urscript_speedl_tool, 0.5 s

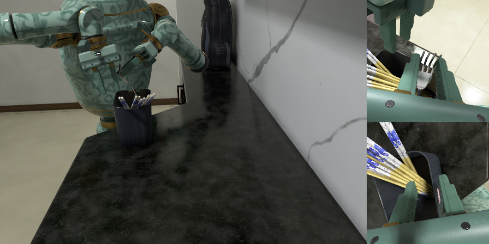R -229 300 945, 23 95 -20, -97 21 -13, 32. L -205 275 1037, -67 49 -56, -49 28 83, 23. Camera 479, -1 40 91, 100 3 0

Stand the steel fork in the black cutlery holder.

speedl(in_tool([0.000, 0.000, 0.000, 0.00, 0.00, 0.00]), a=5) # right
rq_move(180) # right
speedl(in_tool([-0.059, 0.019, 0.035, 0.00, 0.00, 0.00]), a=5) # left
rq_move(254) # left
